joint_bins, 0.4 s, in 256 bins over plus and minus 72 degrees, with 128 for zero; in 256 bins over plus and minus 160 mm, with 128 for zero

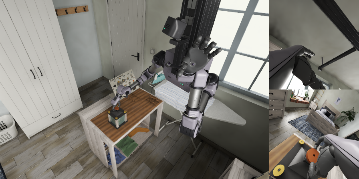R joints -18 35 97 40 -41 -9, 386 -444 217, 1 0 -100, 98 18 1, 25, tips 15 19 109, 23 74 110, 5 45 63, -12 42 56, -28 40 51. L joints 65 18 125 150 55 -150, 512 331 1127, 86 44 25, 36 -18 -92, 96, tips 15 12 123, 26 -105 124, 5 -106 125, -16 -106 122, -40 -102 103. Torso joints 760. Base. Camera 897 563 1322, -47 -64 -61, -80 60 0

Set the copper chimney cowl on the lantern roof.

128 128 127 128 129 127 25 128 128 128 128 128 128 128 128 128 128 128 128 128 128 128 128 128 128 128 128 128 255 128 128 128 128 128 128 128 128 128 128 128 128 128 128 128 128 128 128 128
